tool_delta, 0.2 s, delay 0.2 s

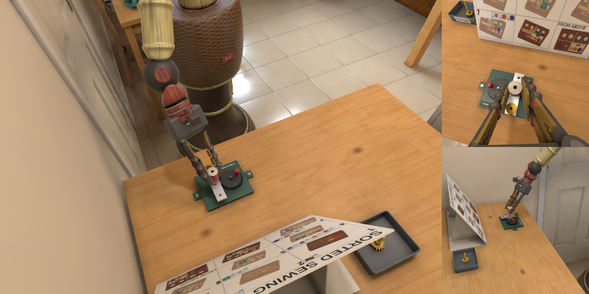R -80 628 396, 34 81 -48, -79 -3 -62, 27. Camera 714, -7 79 60, 100 9 0

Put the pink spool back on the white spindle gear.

R495500508500500500496
